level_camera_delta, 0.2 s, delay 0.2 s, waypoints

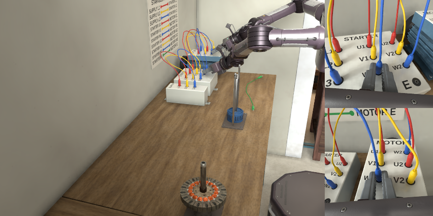R 277 509 1831, -85 50 16, 19 0 98, 11. L 208 567 1644, -68 47 57, 64 0 77, 11. Base. Camera 667, -2 43 90, 100 5 0

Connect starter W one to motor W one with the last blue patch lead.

R500506500499498496489 L498504500497502496489 B500500500
